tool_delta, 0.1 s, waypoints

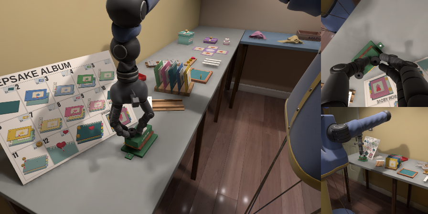R -88 415 522, 0 100 0, -96 0 -29, 25, tips 0 -24 176, 15 23 178, -15 23 178. Base. Camera 509, 1 54 84, 100 -1 0

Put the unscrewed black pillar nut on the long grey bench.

R500500500500500526491t500505500i500496500m500495500 B501500500
